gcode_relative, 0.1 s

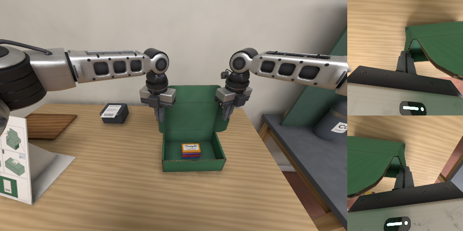R 513 -221 202, 1 0 -100, 32 -95 1, 2. L 514 32 202, 1 0 -100, -33 -94 0, 2. Base. Camera 126 -4 523, 78 -3 -62, -4 -100 0

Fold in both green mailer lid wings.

T1 G91 G1 X-3.0 Y5.0 Z-1.3 A0.5 B-1.2 C-5.0 S0.0
T2 G91 G1 X-3.7 Y-5.1 Z-0.5 A-0.3 B-1.2 C5.1 S0.0
